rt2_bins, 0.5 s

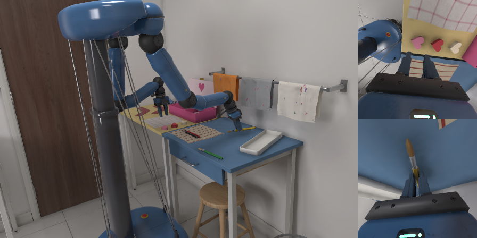R 654 -154 832, 33 -9 -94, 27 96 0, 13. L 349 252 902, 9 -1 -100, 100 0 9, 33. Base. Camera -519 -1444 1431, 48 83 -29, 85 -52 -7

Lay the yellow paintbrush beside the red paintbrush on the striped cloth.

0 97 155 140 130 132 70 229 128 128 128 128 128 128 166 128 128 128
